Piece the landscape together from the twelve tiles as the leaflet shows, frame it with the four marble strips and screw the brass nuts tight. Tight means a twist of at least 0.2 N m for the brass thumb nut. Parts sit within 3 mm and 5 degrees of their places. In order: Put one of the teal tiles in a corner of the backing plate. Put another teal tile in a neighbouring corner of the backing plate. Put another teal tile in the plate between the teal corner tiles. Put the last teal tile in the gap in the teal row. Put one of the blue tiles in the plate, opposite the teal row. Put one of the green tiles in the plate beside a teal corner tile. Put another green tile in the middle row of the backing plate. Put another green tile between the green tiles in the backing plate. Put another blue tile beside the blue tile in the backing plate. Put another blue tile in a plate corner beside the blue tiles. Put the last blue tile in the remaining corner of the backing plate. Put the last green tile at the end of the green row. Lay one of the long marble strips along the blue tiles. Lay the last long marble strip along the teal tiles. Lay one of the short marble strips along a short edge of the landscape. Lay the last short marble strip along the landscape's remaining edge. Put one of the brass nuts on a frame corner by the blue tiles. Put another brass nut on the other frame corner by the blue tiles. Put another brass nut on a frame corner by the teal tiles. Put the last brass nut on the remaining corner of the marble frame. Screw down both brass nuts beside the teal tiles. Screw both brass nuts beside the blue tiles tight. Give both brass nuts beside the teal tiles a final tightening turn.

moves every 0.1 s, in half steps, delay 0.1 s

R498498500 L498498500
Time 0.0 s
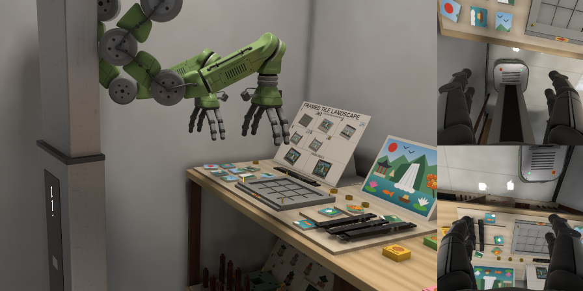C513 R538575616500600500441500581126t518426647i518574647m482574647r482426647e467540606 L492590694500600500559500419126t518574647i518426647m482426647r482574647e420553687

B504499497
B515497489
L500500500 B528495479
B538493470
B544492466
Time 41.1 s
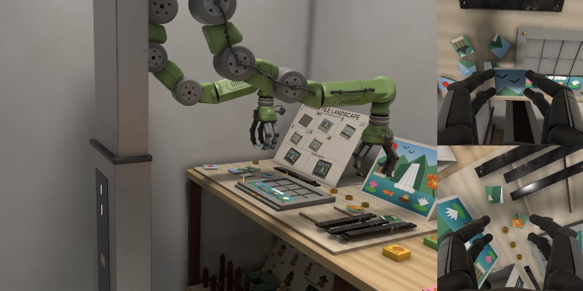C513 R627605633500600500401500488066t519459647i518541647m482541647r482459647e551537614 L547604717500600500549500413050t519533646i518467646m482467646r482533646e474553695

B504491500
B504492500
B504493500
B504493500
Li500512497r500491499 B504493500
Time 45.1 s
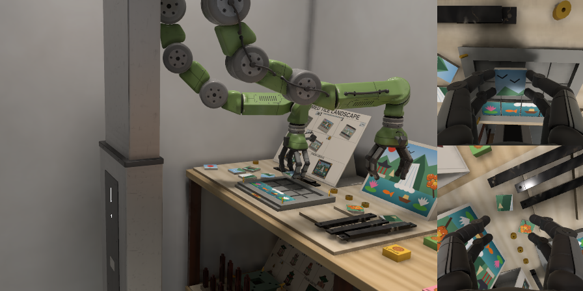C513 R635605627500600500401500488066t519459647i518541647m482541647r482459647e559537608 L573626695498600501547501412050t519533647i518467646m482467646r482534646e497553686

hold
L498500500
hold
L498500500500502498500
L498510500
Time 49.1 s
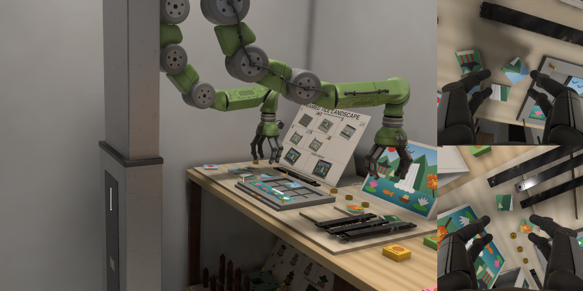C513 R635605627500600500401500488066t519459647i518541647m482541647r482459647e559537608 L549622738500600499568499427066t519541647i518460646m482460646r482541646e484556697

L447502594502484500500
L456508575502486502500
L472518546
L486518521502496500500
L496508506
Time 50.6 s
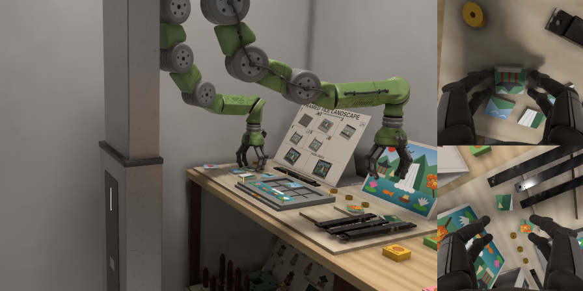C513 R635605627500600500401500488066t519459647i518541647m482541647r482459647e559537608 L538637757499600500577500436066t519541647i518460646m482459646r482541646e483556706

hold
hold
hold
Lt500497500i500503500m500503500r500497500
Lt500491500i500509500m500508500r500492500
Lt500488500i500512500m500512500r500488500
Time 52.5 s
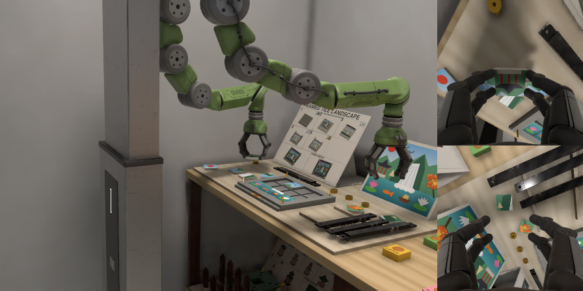C513 R634604627500600500401500488066t519459647i518541647m482541647r482459647e559537608 L540623749500600501596500472050t519533646i518467646m482467646r482533646e480557701

L517498429498402500500
L517500429498402500500
L515500429500402500500
L515498429500400500500
L517498431498400500500
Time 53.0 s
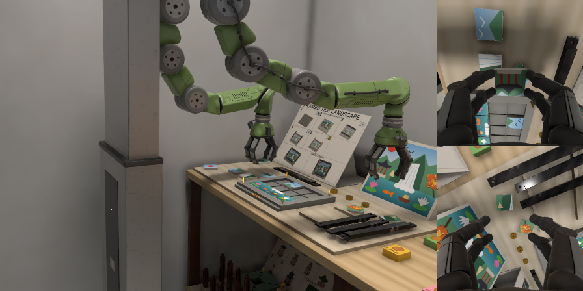C513 R635605627500600500401500488066t519459647i518541647m482541647r482459647e559537608 L546623730500600501581500559050t519533646i518467646m482467646r482533646e478560693

L517500431498402500500
L517498431498402500500
L515498429498400500500
L517500431500402500500
L515510435500406500500
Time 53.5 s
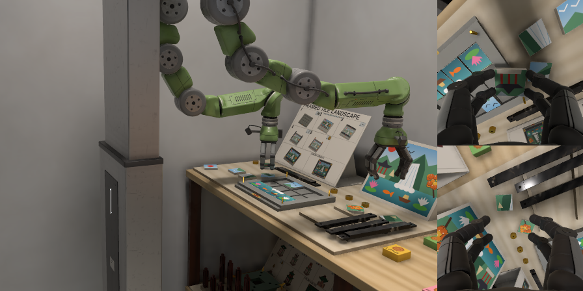C513 R635605627500600500401500488066t519459647i518541647m482541647r482459647e559537608 L551622711499600500503500600050t519533646i518467646m482467646r482533646e477561688

L515518441498416498500
L507530460498446498500
L501536484498476498500
L498524498
hold
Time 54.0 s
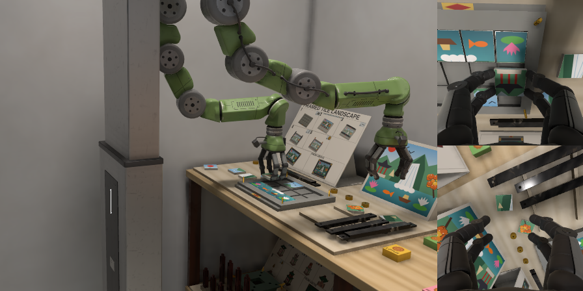C513 R635605627500600500401500488066t519459647i518541647m482541647r482459647e559537608 L554630701500600500453500588050t519533646i518467646m482467646r482533646e478563686

L496498502500500500500
hold
hold
L496512504
L494524506500498498500
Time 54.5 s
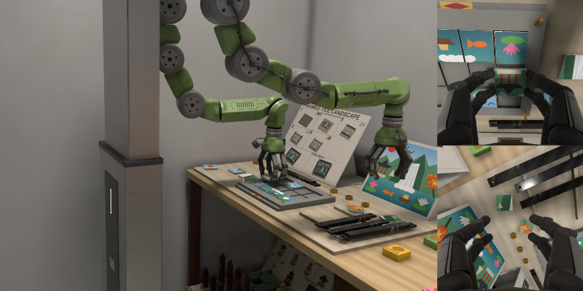C513 R635604627500600500401500488066t519459647i518541647m482541647r482459647e559537608 L554630701500600500453500588050t519533646i518467646m482467646r482533646e478563686

L494518504
L496504502
hold
hold
Lt500493499i500511498m500508499r500494499
Lt500498500i500504500m500503500r500498500
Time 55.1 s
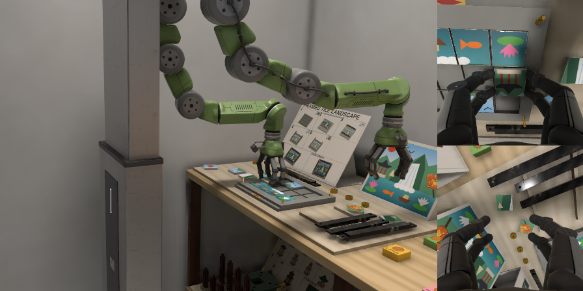C513 R635605627500600500401500488066t519459647i518541647m482541647r482459647e559537608 L553633702501600500452500588050t519533646i518467646m482467646r482533646e477563686

Lt500501500i500499500m500499500r500501500
Lt500501500i500499500m500499500r500501500
Lt500502500i500498500m500498500r500502500
Lt500503500i500497500m500497500r500503500
Lt500506500i500494500m500494500r500506500
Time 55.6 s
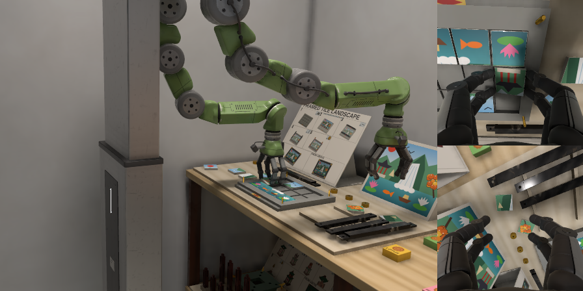C513 R635605627500600500401500488066t519459647i518541647m482541647r482459647e559537608 L553633702501600500452500588054t519535647i518465647m482465647r482535646e477563686

hold
Li500496500
Lm500498500
L498500500
L503500492
L509498483500502502500
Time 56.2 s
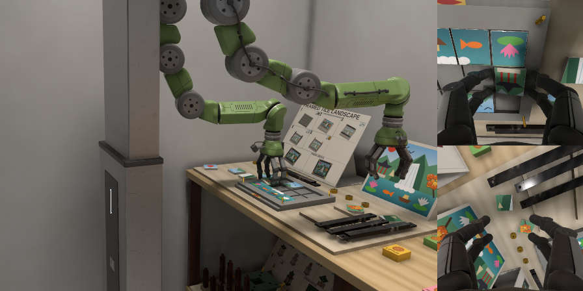C513 R635605627500600500401500488066t519459647i518541647m482541647r482459647e559537608 L553633702501600500452500588065t519541647i518459647m482459647r482541646e477563686

L512498477r500500501
R498494500 L510496477
R498474500 L503482486
R496448500 L500460496
R496420500 L502432506
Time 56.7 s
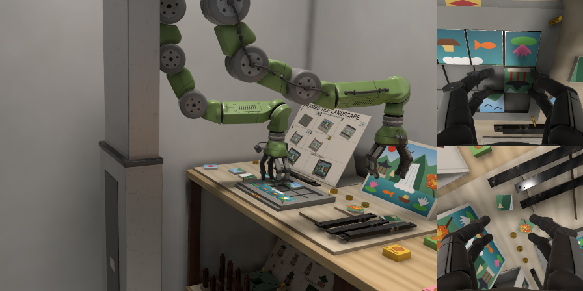C513 R635603627500600500401500488066t519459647i518541647m482541647r482459647e559536608 L556632697499600500453499588066t519541647i518459647m482459647r482541647e479563685

R496398502 L505412516
R496390502 L512400525
R498390500 L516398529
R500392500 L519396534
R500396500 L519396536
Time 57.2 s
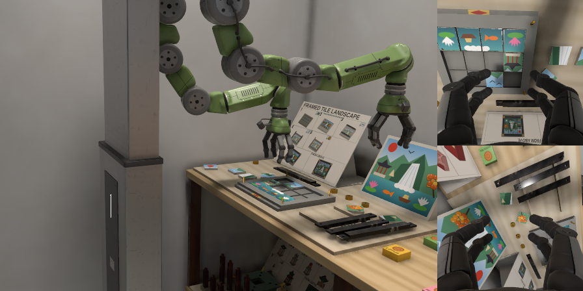C513 R634577627501600500401501488066t519459647i518541647m482541647r482459647e560528609 L558609701500600500453500588066t519541647i518459647m482459647r482541647e483559687

R498414502 L517396535
R496438500 L517396535
R496466500 L517396537
L517396535
L517398535
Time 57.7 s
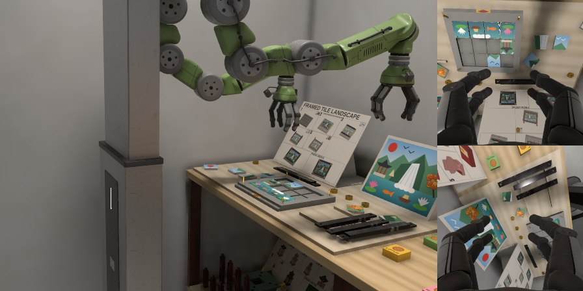C513 R635558627501600500401501488066t519459647i518541647m482541647r482459647e562516609 L563582711500600500453500588066t519541647i518459647m482459647r482541647e493546691

L515402533
L512420527
L507444519
L501470508
L498488502
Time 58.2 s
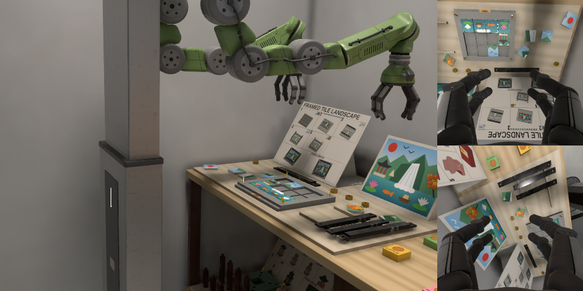C513 R635558627500600500401500488066t519459647i518541647m482541647r482459647e562516609 L568560718500600500453500588066t519541647i518459647m482459647r482541647e499525696

hold
R496498500
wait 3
R496496500
hold
hold
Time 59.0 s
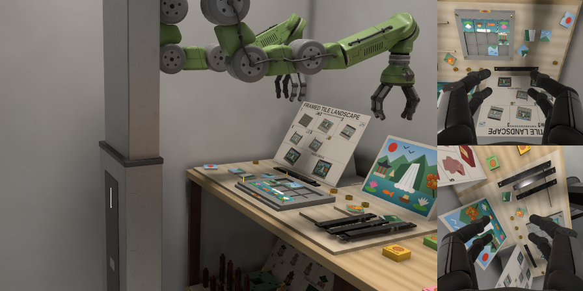C513 R635558627500600500401500488066t519459647i518541647m482541647r482459647e562516609 L568558718500600500453500588066t519541647i518459647m482459647r482541647e499523696

hold
R496500500 L498502502
R496506500e504508502 L498508502e502508502
R496516502e504516502 L496514500e502516500
R498524502e504524502 L496524500e502526500
R498532500e504532502 L498532500e502534502
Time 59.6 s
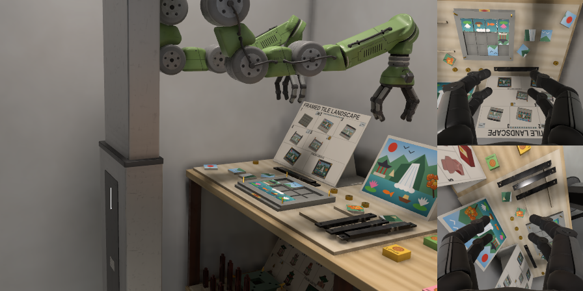C513 R634560627500600500401500488066t519459647i518541647m482541647r482459647e562518609 L568560719500600500453500588066t519541647i518459647m482459647r482541647e499525696

R496540500e504540500 L498540500e502542502
R496548500e502546500 L498548500e502548502
R496548500e504548502 L496550500e502552502
R498544500e504546502 L496546500e502548502
R498544500e504546502 L496544500e502546502
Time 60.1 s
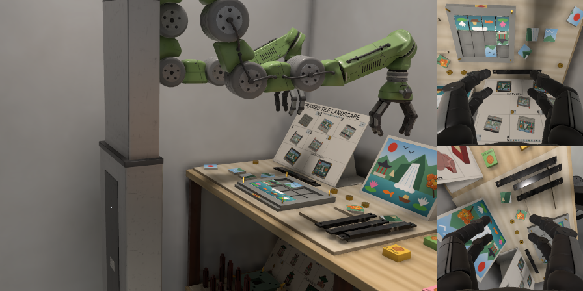C513 R634572627500600500401500488066t519459647i518541647m482541647r482459647e562529609 L568572719500600500453500588066t519541647i518459647m482459647r482541647e499537696

R496542500e504544502 L498542500e504546502
R496540500e504544500 L498542500e504544502
R498540500e504542502 L498542500e502544502
R498542500e504542502 L496544500e502544502
R496540500e504542500 L496540500e502542502
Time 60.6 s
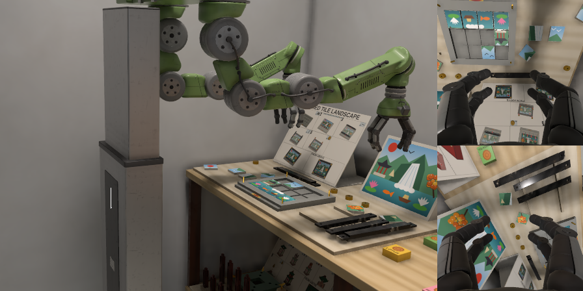C513 R634584627500600500401500488066t519459647i518541647m482541647r482459647e562541609 L568584718500600500453500588066t519541647i518459647m482459647r482541647e499549696

R496542500e504542500 L498540500e502544502
R498540500e504542502 L498540500e504542502
R498540500e504542502 L498542500e502544502
R498538500e504542502 L498540502e502542502
R496540500e502542500 L496542502e502544502
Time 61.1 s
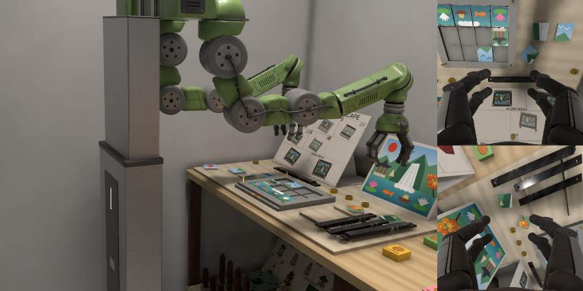C513 R635595627500600500401500488066t519459647i518541647m482541647r482459647e562553609 L568596718500600500453500588066t519541647i518459647m482459647r482541647e499560696

R496538500e502540500 L496538500e502542502
R496540500e504542502 L496540500e502542500
R498540500e504542502 L498540500e502542500
R498540500e504542502 L498542500e502544502
R498538500e504540502 L498538500e502542500
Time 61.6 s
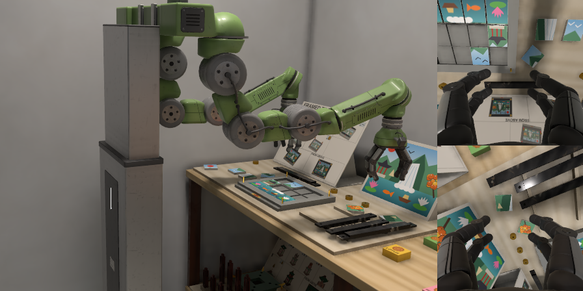C513 R634607627500600500401500488066t519459647i518541647m482541647r482459647e562564609 L568607719500600500453500588066t519541647i518459647m482459647r482541647e499571696

R498540500e502540502 L498540500e502542500
R496538500e502538502 L498538500e502540500
R496536500e502538502 L498536500e502538500
R498534500e504536502 L498534500e502536502
R498534500e504536502 L496534500e502538502
